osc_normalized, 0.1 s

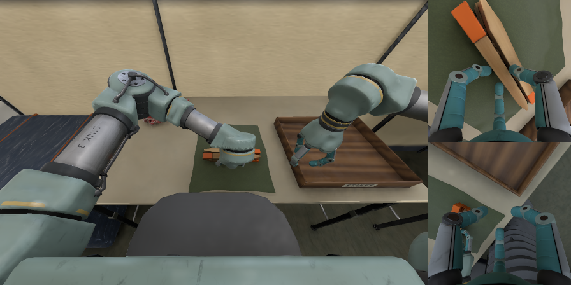R 357 -285 142, 0 0 -100, -100 0 0, 47, tips 0 -32 147, 27 16 146, -27 16 146. L 428 -65 39, 45 -1 -89, 89 -2 45, 35, tips 0 28 147, 22 -13 146, -20 -13 146. Base. Head 0 50. Camera 102 -2 528, 64 0 -77, 0 -100 0

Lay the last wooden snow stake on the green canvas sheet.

[0.000, 0.000, 0.000, 0.000, 0.000, 0.000, 0.33, 0.000, 0.000, 0.000, 0.000, 0.000, 0.000, 0.000, 0.000, 0.000, 0.000, 0.000, 0.000, 0.000, 0.000, 0.000, 0.19, 0.000, 0.013, 0.000, 0.014, -0.008, 0.003, -0.017, -0.007, 0.000, 0.000, 0.000, 0.000, 0.000, 0.000]
